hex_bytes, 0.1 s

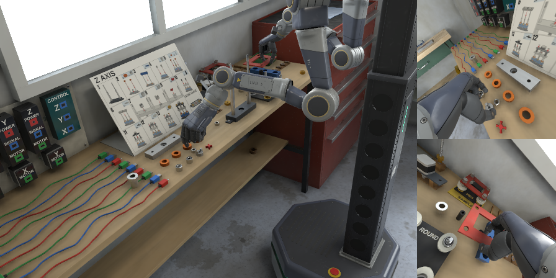R 222 591 1648, 0 100 1, -78 -1 63, 11, tips 14 28 124, 16 62 125, 7 45 63, -10 42 56, -22 42 51. L -101 645 1072, -10 98 14, 79 0 62, 27, tips 15 -18 124, 15 -76 125, 6 -44 74, -10 -40 66, -22 -39 59. Base. Camera 698, -4 51 86, 100 8 0

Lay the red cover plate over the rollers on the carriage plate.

8C773D7EB800800800FFF80C8037FF800800800800800800800800800800800800800800800800800800B94800800800800800800800800800800800800800800800800800800
